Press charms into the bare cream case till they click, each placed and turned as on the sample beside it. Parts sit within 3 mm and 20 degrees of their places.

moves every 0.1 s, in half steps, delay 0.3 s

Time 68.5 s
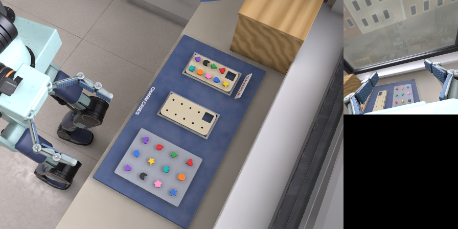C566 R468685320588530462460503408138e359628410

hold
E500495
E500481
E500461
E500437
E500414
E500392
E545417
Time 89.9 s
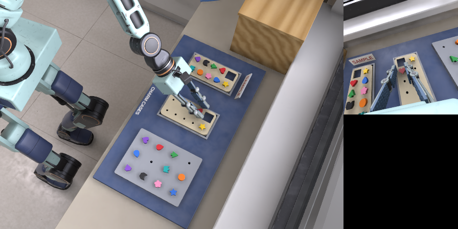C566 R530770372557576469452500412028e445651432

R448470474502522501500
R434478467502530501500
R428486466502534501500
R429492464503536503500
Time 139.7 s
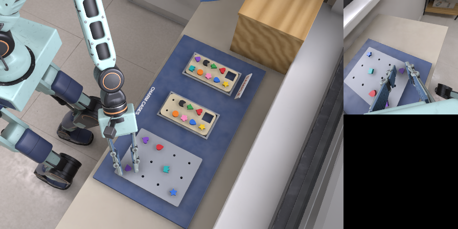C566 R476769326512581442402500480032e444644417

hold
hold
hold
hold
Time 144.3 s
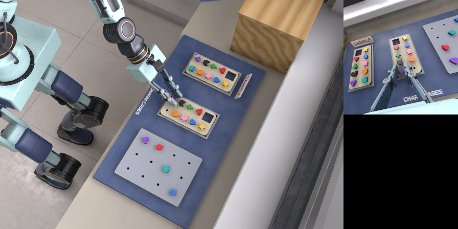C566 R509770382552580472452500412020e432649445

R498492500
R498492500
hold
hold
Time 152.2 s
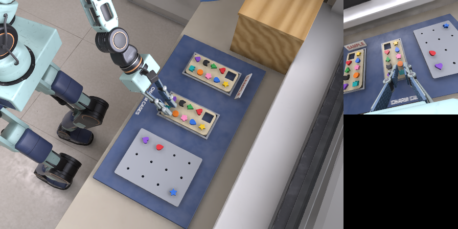C566 R505767373552581472452500412019e433646440

hold
hold
hold
R500508500
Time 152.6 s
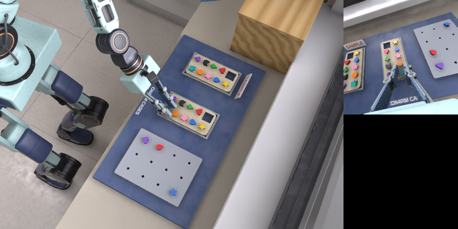C566 R505769373552581472452500412019e434648442

R502516500
R502520500
R503524497
R504526499
R504522499
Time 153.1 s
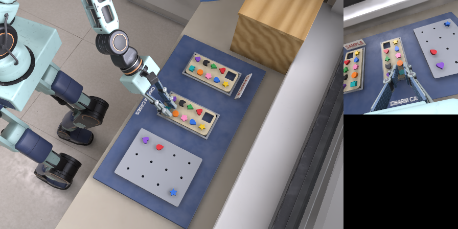C566 R505769373552581472452501412019e435649443

R502512500500500500500
R500502500500500498500
R500496500498500499500
R500490500
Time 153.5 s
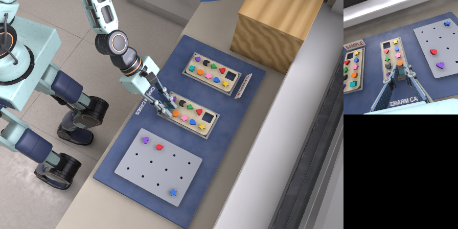C566 R505770373553580472452501412019e436650444

hold
hold
hold
R500504500
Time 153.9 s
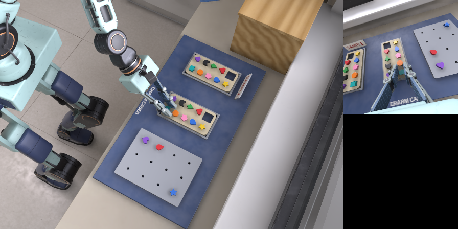C566 R505769373554579471452500412019e434650445

R500508500
hold
R500502500500500498510
R500500500500500500509
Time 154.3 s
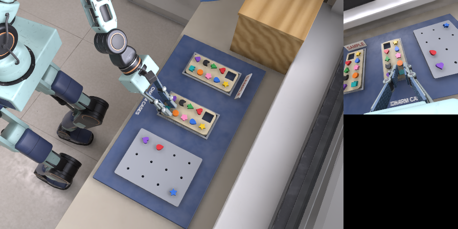C566 R505769373554579471452501412019e434650445

hold
hold
R500498500
R500488500
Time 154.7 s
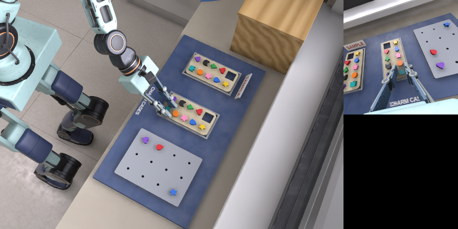C566 R505770373554579471452501412028e435652446

R498476500500500500522
R494460501
R491448504
R487442505
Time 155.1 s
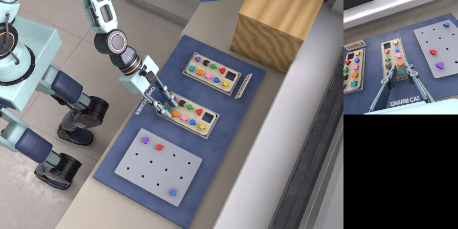C566 R505769373554579471452501412028e434650445

R483442508
R482442509
R480446511
R484458510
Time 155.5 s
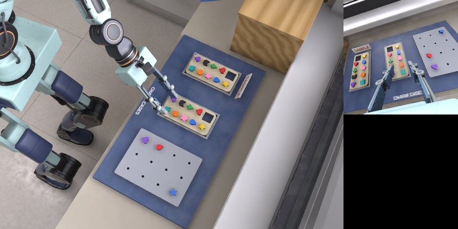C566 R503758374554579471452501412050e423638436

R489474507
R494488501
hold
hold
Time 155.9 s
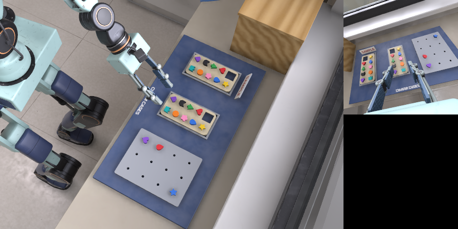C566 R499746376554579471452501412050e406627421

hold
hold
hold
hold
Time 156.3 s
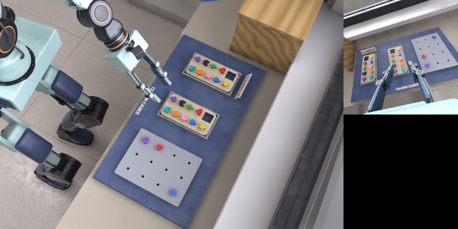C566 R499745376554579471452500412050e404626418

hold
hold
hold
hold
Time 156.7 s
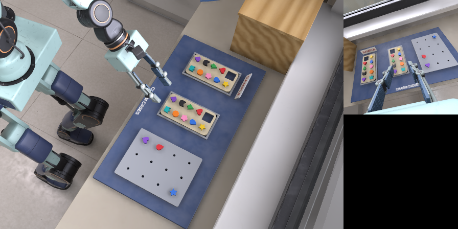C566 R499745376554579471452500412050e404626418

hold
hold
hold
hold
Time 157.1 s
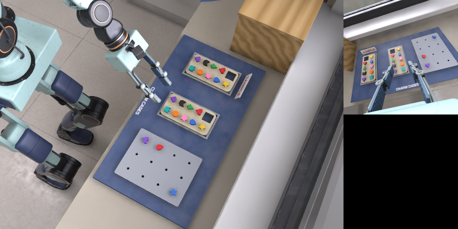C566 R499745376554579471452500412050e404626418

done
